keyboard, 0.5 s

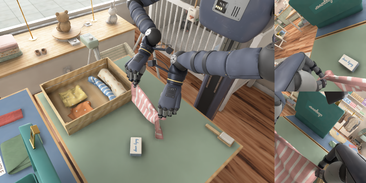R 13 599 616, -7 97 -22, -65 -21 -73, 0, tips 13 42 125, 16 53 126, 6 45 63, -10 43 56, -22 42 51. L 120 613 462, 0 100 0, 34 0 94, 0, tips 16 -40 124, 17 -56 124, 7 -45 63, -10 -43 57, -22 -42 52. Base. Camera 1604, 2 72 69, 100 -3 0

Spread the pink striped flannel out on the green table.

R> a5 f1 s3 L> a5 f1 s2
